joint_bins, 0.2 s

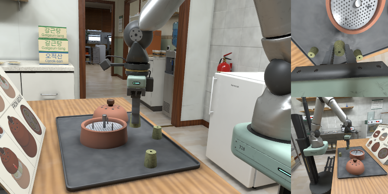R joints 11 19 -13 124 7 38 -9, 415 -153 92, 0 0 -100, -34 -94 0, 27. Torso joints 458. Camera 631 460 298, -36 -91 -22, -93 36 5

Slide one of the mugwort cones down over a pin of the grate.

134 139 127 102 129 143 124 57 128
